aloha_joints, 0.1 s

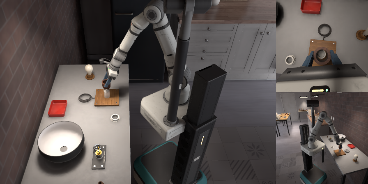R joints -35 20 133 73 15 76, 403 311 138, 16 42 -89, 94 -34 1, 53. Torso joints 568. Base. Camera -765 840 1191, 62 -42 -67, -54 -84 2
[-0.616, 0.355, 2.314, 1.273, 0.263, 1.322, 0.48, 0.568, 0.000, 0.000, 0.000]

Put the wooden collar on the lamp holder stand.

[-0.626, 0.367, 2.318, 1.332, 0.255, 1.268, 0.39, 0.568, 0.000, 0.000, 0.000]
